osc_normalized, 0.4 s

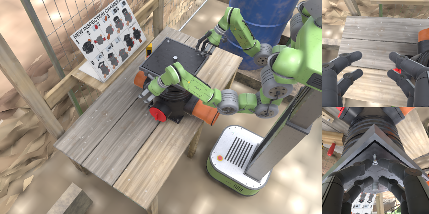R 496 13 455, 36 42 -84, -73 68 3, 9, tips 18 -12 147, 18 12 147, -18 13 146, -18 -12 146. L 589 415 455, 55 14 -82, 10 -99 -10, 45, tips 19 30 147, 18 -31 146, -18 -31 147, -18 31 147. Base. Camera 121 1011 1474, 30 -47 -83, -84 -54 0

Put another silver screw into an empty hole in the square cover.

[0.002, 0.002, -0.009, 0.015, 0.002, -0.001, 0.81, 0.000, -0.019, -0.001, 0.000, 0.027, -0.001, 0.000, 0.012, 0.000, 0.000, -0.012, 0.000, 0.000, 0.000, 0.000, 0.000, 0.000, 0.000, 0.28, 0.000, 0.000, 0.000, 0.000, 0.000, 0.000, 0.000, 0.000, 0.000, 0.000, 0.000, 0.000, 0.000, 0.000, 0.000]
